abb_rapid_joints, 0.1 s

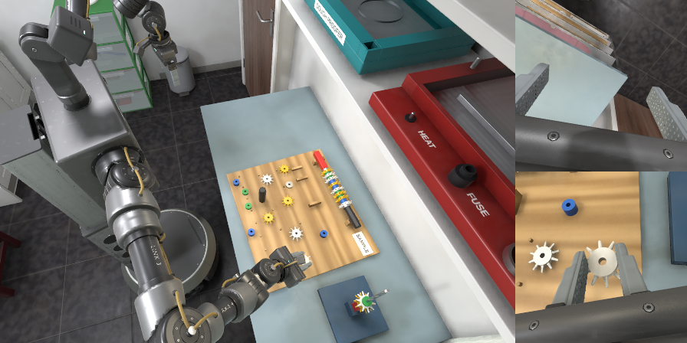R joints 57 100 -100 116 4 -17 -92, 424 -589 82, 77 -2 -63, -3 -100 0, 31. L joints 150 28 -119 137 -53 37 -162, 350 190 334, 0 0 -100, 0 100 0, 110. Torso joints 768. Base. Camera 144 -731 1017, 30 46 -83, 84 -54 1
T_ROB_R: MoveAbsJ [56.8,100.3,-100.4,115.8,4.3,-16.8,-92.0], vmax, fine, tool0;
T_ROB_R: g_MoveTo 31.5;
T_ROB_L: MoveAbsJ [149.9,28.0,-118.8,136.7,-53.0,37.4,-162.3], vmax, fine, tool0;
T_ROB_L: g_MoveTo 110.0;
Set_torso [767.9];
Set_base [0.0,0.0,0.0];

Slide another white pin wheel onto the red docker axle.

T_ROB_R: MoveAbsJ [58.9,104.6,-92.1,115.3,-5.9,-12.8,-87.8], vmax, fine, tool0;
T_ROB_R: g_MoveTo 0.1;
T_ROB_L: MoveAbsJ [149.9,28.0,-118.9,136.6,-53.1,37.4,-162.3], vmax, fine, tool0;
